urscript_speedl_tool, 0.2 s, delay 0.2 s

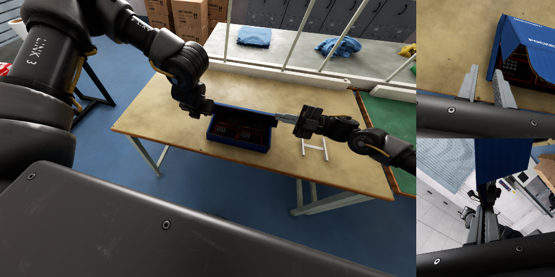R 254 404 368, -97 -3 24, -16 82 -55, 2. L -25 451 432, 13 87 47, 96 0 -26, 24. Base. Head 17 56. Camera 623, 0 83 56, 100 0 0

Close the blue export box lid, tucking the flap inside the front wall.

speedl(in_tool([0.008, 0.056, 0.001, -0.03, 0.03, -1.32]), a=5) # right
rq_move(255) # right
speedl(in_tool([-0.110, 0.163, 0.069, -0.03, -0.52, 0.00]), a=5) # left
rq_move(255) # left
set_base([0.000, 0.000, 0.00])
set_head([0.00, 0.00])
